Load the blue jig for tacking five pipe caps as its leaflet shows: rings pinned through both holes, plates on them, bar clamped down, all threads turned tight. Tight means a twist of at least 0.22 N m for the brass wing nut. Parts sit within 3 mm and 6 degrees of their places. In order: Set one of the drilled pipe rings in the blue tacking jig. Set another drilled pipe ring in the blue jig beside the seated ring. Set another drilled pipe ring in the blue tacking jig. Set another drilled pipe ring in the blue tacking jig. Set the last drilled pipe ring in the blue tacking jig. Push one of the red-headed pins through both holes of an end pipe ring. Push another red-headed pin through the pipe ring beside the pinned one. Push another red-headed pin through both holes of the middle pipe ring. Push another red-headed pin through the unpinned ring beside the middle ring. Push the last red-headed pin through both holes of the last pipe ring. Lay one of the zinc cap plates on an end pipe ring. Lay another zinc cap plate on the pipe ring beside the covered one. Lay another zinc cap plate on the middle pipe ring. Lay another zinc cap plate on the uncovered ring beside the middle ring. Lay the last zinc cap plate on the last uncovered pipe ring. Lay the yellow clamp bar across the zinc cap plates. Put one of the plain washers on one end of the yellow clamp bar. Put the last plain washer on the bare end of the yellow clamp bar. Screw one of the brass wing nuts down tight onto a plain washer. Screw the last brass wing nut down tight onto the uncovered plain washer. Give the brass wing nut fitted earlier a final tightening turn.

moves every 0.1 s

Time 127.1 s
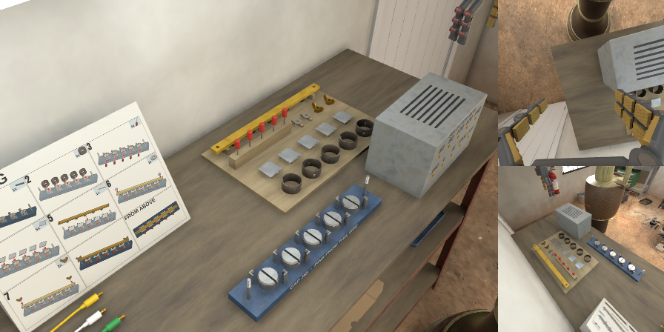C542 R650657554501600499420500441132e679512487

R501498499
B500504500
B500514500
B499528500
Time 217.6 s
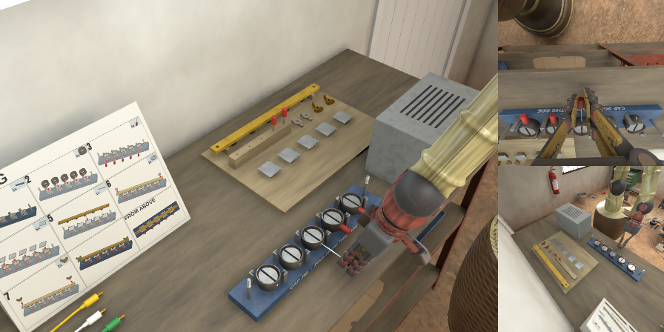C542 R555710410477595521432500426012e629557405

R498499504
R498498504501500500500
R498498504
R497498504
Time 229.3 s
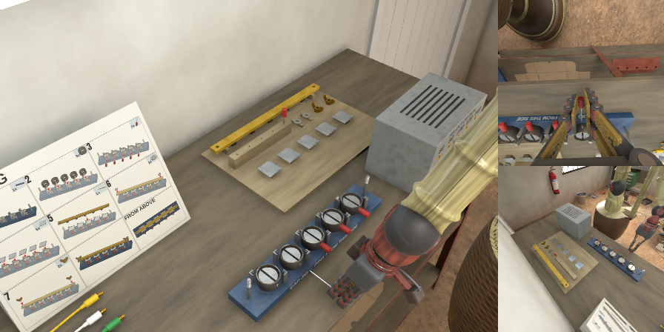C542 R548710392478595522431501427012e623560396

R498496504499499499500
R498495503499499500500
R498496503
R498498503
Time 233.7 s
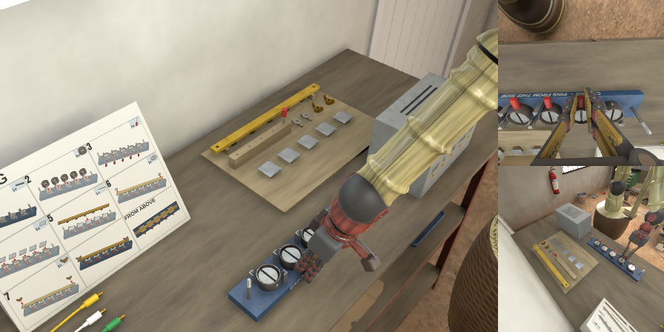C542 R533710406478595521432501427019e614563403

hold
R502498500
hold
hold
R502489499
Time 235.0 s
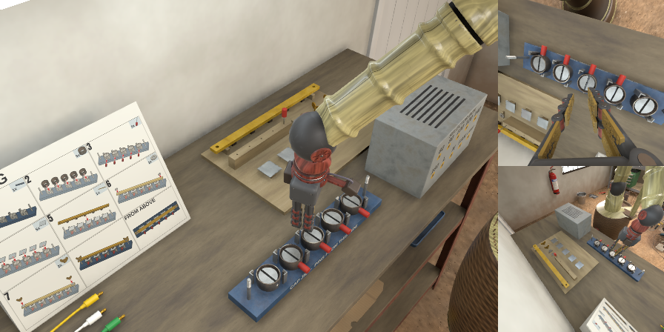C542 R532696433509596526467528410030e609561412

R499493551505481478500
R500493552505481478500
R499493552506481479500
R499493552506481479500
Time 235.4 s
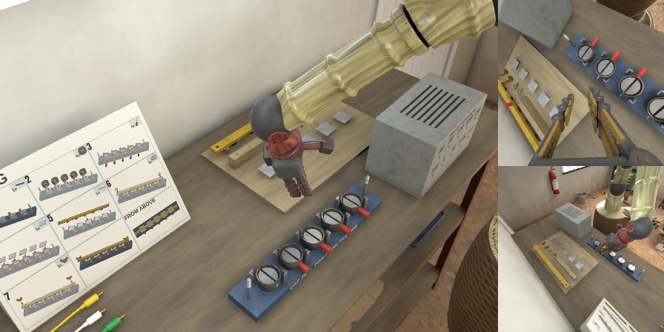C542 R531693455529588537503538408030e597569419

R499493552506481478500
R499493552506481478500
R498493552506481478500
R499493552506481479500
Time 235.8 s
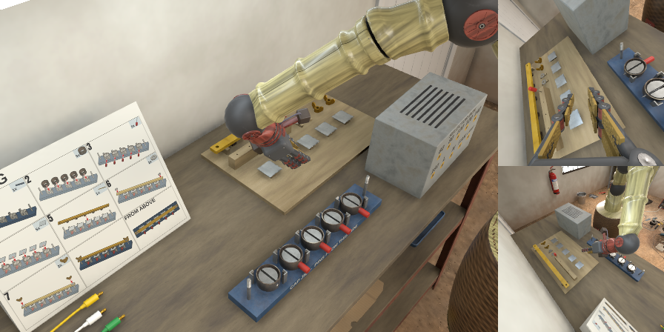C542 R529691477543573553540537416030e587578425

R499493552506481479500
R498492552505481478500
R498492552505481478500
R498492552506480479500
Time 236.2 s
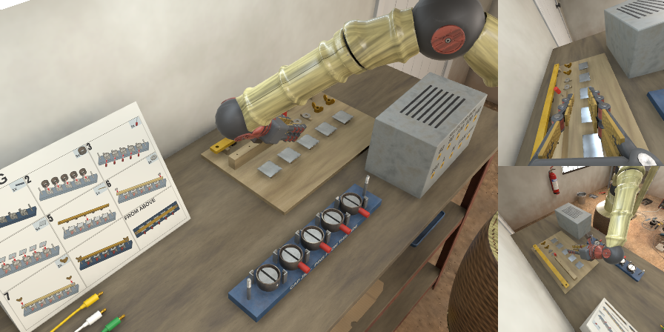C542 R528688499547555569571524433030e580587431

R498493551506480479500
R498495548505481480500
R498497544505483482500
R498501533504487486500
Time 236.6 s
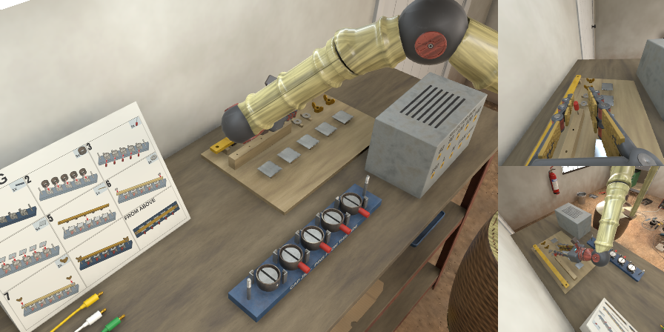C542 R526687519540538583589505455030e577593437

R499504520503492491500
R500503508502496496500
R501500502501498499500
hold
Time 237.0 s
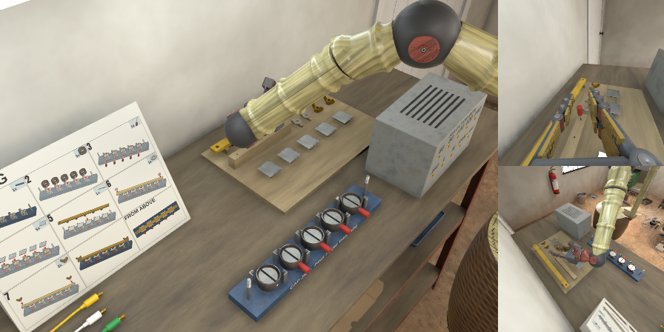C542 R525688522538534586591500459030e576596439

hold
hold
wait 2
R502499500
hold
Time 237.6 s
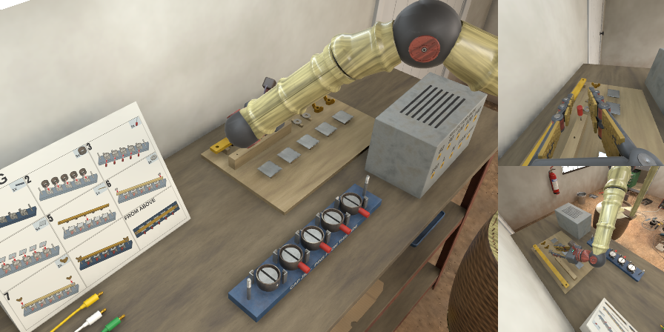C542 R525688522538534586591500459030e576596439

hold
R501498500
hold
R501502502500500500494
R500510504
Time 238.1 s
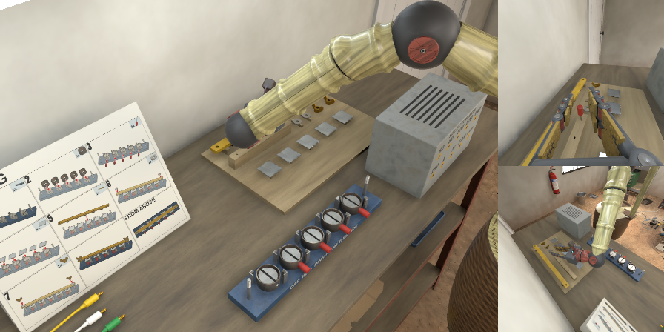C542 R525689523538534586591500459030e576597439

R500516505
R500517503
R501512501
R502504499
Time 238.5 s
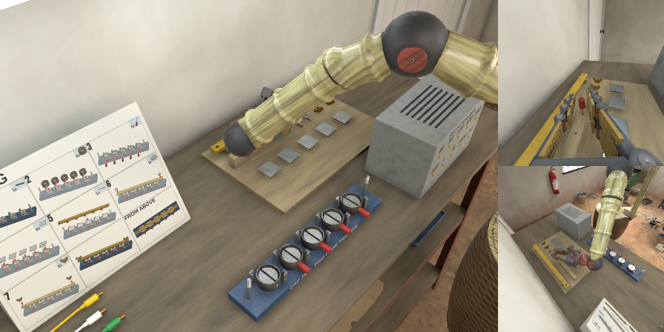C542 R525697524538534586591500459024e574602441

hold
hold
R501499500499500500483
R501499500
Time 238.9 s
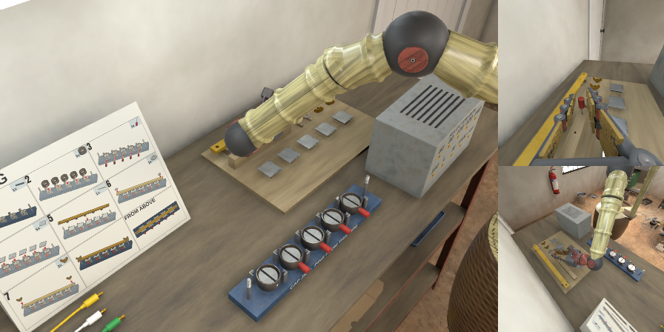C542 R525697524538534586591500459024e574602441

hold
hold
hold
hold
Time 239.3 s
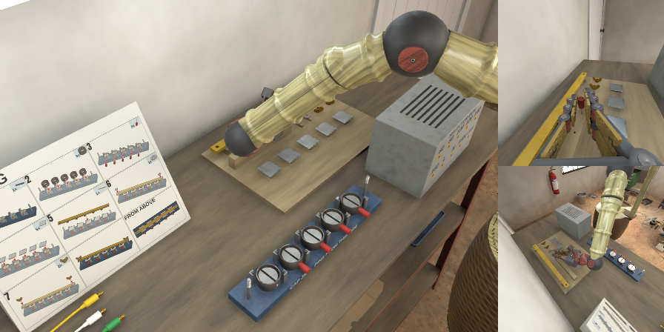C542 R525697524538535586591500459013e574602441

hold
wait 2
R501497500501500501500
hold
hold
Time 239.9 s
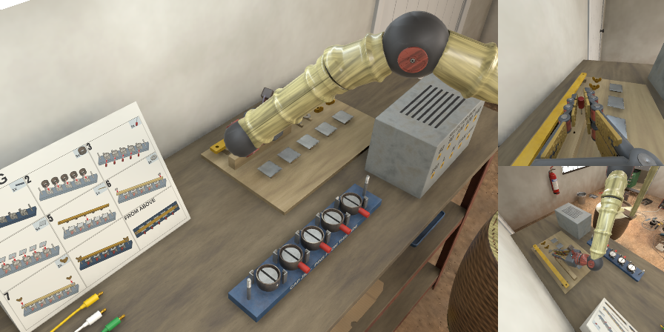C542 R525697524539534586591499459012e574602441

R500489501
R500479501
R500472500
R501470499
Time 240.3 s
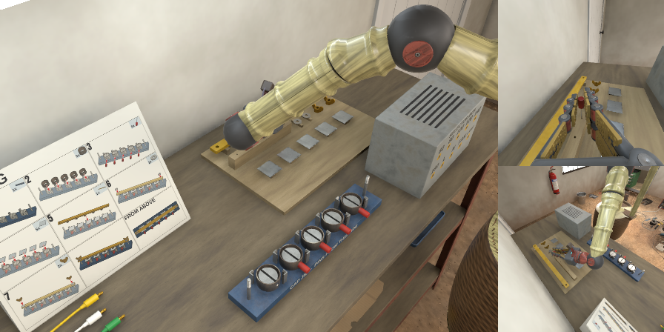C542 R525690524539534586591499459012e576598440

R501470497500501502500
R502472491499503504500
R503481475499507508500
R505491459498512513500
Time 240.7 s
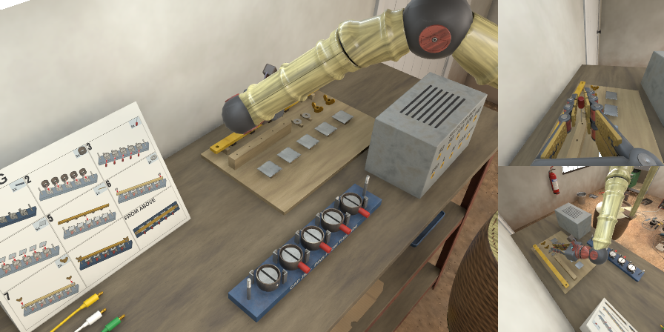C542 R525680519540538583589505455012e579590437

R506500448497515517500
R506504445496517519500
R507506444496517519500
R506506444496517519500
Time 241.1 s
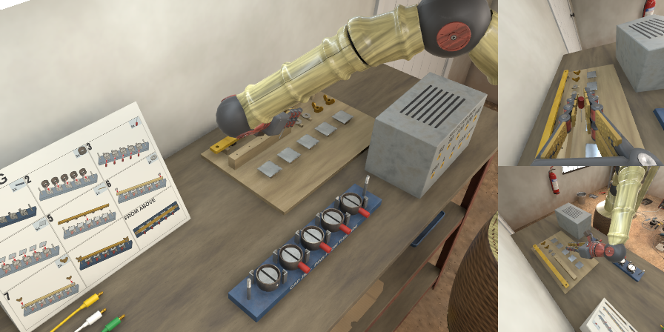C542 R527682496545553572573524436012e582585429

R506507444495517519500
R505507444495517519500
R506506444495517519500
R505506443495517519500
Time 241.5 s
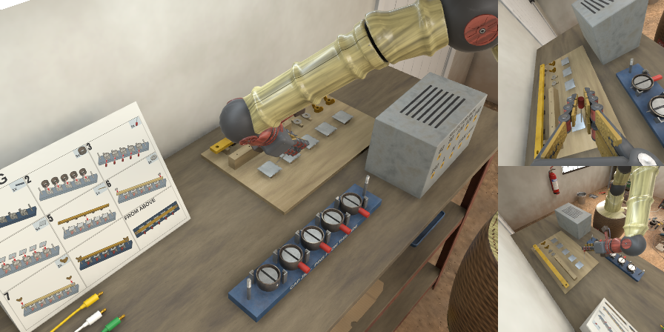C542 R529685473544569558547537420012e587578421

R506506443495517519500
R505506444496517519500
R505506444496517519500
R505506444495517519500
